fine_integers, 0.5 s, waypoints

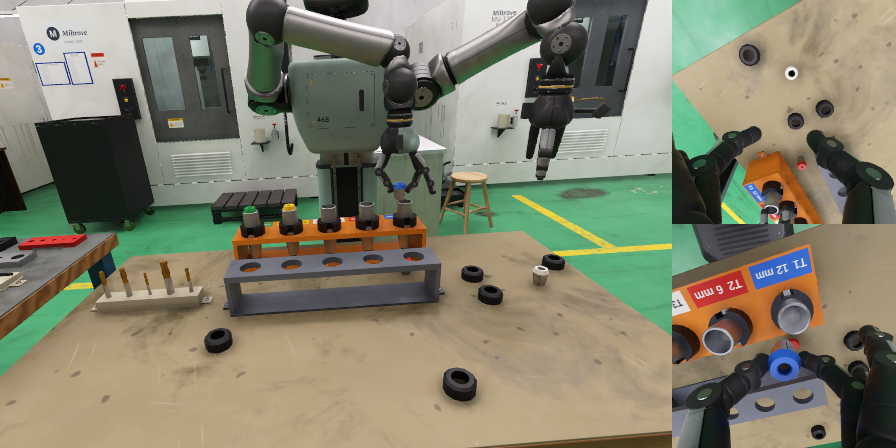R 375 155 206, 0 1 -100, 8 100 1, 24, tips 0 -22 145, 23 78 145, 0 20 146, -23 77 145. L 470 441 264, 0 -2 -100, 92 -39 0, 44, tips 0 32 145, 23 -103 129, 0 -30 147, -23 -99 132. Base. Camera 1247 71 450, -93 -8 -36, -7 100 -5
37538,15503,20616,-1304,-31345,-187,2427,0,-2167,14451,2303,7752,14543,0,2029,14638,-2303,7728,14516,47047,44059,26438,26062,17346,-207,4383,0,3162,14468,2303,-10259,12903,0,-2991,14667,-2303,-9885,13248,0,0,0

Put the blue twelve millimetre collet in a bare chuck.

37675,15468,20625,-1311,-31338,-201,971,0,-931,14000,2303,7741,14551,0,39,13868,-2303,7715,14525,47175,44022,26389,26083,17356,-205,4366,0,3100,14530,2303,-10269,12979,0,-3001,14661,-2303,-10369,12782,-1650,-1438,908
